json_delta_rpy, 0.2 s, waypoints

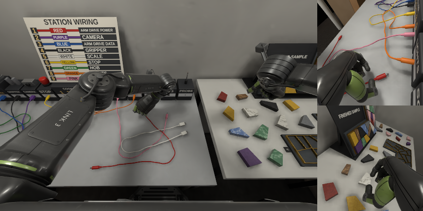R 483 -421 1023, 34 4 -94, 9 -100 -1, 11, tips 17 28 106, 18 65 108, 7 43 74, -10 40 66, -22 39 59. L 513 87 858, 23 17 -96, 63 -78 1, 11, tips 18 -28 107, 18 -66 108, 6 -43 74, -10 -40 66, -21 -39 60. Base. Head 0 51. Camera 100 -3 1413, 62 0 -78, 0 -100 0

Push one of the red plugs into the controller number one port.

{"right": {"position": {"x": 0.2, "y": 0.4, "z": 0.5}, "thumb": {"thumb_x": 0.1, "thumb_y": 0.8, "thumb_z": -0.3}, "index": {"index_x": 0.8, "index_y": -0.2, "index_z": 0.0}, "middle": {"middle_x": 0.0, "middle_y": 0.2, "middle_z": -0.2}, "ring": {"ring_x": -0.1, "ring_y": -0.1, "ring_z": -0.5}, "little": {"little_x": 0.7, "little_y": 0.0, "little_z": -0.7}}, "left": {"position": {"x": 10.6, "y": -4.3, "z": -11.2}, "rotation": {"roll": 0.1, "pitch": -0.4, "yaw": -2.5}, "thumb": {"thumb_x": 0.0, "thumb_y": 0.3, "thumb_z": 0.0}, "index": {"index_x": 0.0, "index_y": 0.1, "index_z": 0.0}, "middle": {"middle_x": 0.0, "middle_y": -0.5, "middle_z": -0.6}, "ring": {"ring_x": 0.0, "ring_y": -0.1, "ring_z": 0.2}, "little": {"little_x": 0.3, "little_y": -0.1, "little_z": -0.5}}}
